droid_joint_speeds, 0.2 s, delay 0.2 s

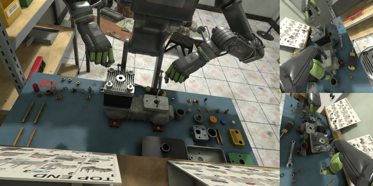R joints 67 77 -71 128 79 -52 -1, 403 -227 237, 11 -4 -99, 62 79 4, 27, tips 17 16 109, 17 72 108, 6 44 75, -10 41 66, -22 39 59. L joints 40 40 -46 124 67 -77 -8, 370 72 182, 0 0 -100, -31 95 0, 39, tips 15 -10 124, 15 -84 125, 7 -43 74, -10 -40 66, -21 -39 60. Torso joints 458. Base. Camera 892 -154 662, -66 13 -74, -1 98 18

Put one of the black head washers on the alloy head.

[-0.34, 0.17, -0.14, 0.23, -1.16, -0.10, 1.61, 0.82, 0.001, -0.018, 0.001, 0.000, -0.004, 0.000, 0.000, 0.000, -0.005, -0.004, 0.002, -0.001, 0.004, 0.000, 0.000, 0.00, 0.00, 0.00, -0.01, 0.00, 0.00, -0.01, 0.59, 0.000, 0.000, 0.000, 0.000, 0.000, 0.000, 0.000, 0.000, 0.000, 0.000, 0.000, 0.000, 0.000, 0.000, 0.000, 0.000, 0.000, 0.000, 0.00]
